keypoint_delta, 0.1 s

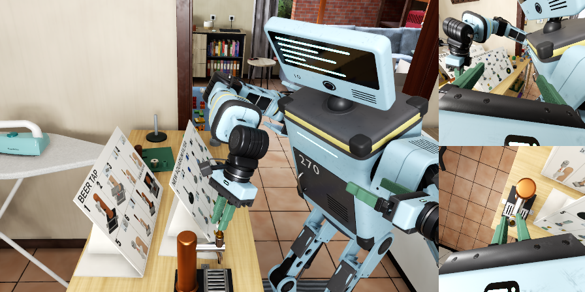R 24 545 627, -27 94 -20, -60 0 80, 18. L 341 407 598, -50 7 86, 85 21 48, 110. Base. Camera 783, 2 48 88, 100 -4 0

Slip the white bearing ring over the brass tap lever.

R500516500495500507505500493 L500500500 B500500500
